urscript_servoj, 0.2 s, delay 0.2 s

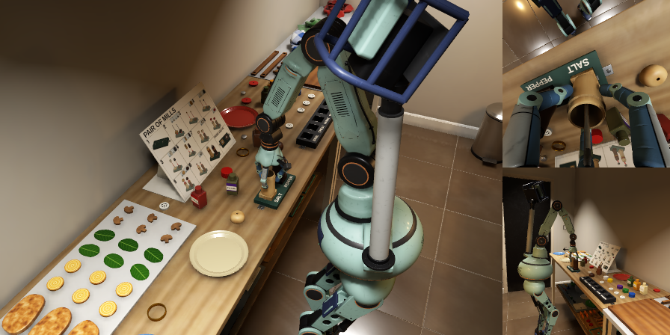R joints 21 12 139 7 22 -50, 282 -113 90, 1 0 -100, 92 38 1, 48, tips 0 -31 146, 27 15 147, -29 17 147. Torso joints 294. Base. Camera 86 1043 1088, 17 -76 -63, -98 -21 -1
servoj([0.3685, 0.2068, 2.4339, 0.1216, 0.3880, -0.8694])
rq_move(169)
set_thumb([0.000, -0.031, 0.146])
set_index([0.027, 0.015, 0.147])
set_middle([-0.029, 0.017, 0.147])
set_torso([0.294])
set_base([0.000, 0.000, 0.0000])

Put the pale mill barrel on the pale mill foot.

servoj([0.3593, 0.0906, 2.4086, 0.0886, 0.5279, -0.7744])
rq_move(115)
set_thumb([0.000, -0.046, 0.146])
set_index([0.041, 0.024, 0.147])
set_middle([-0.041, 0.024, 0.147])
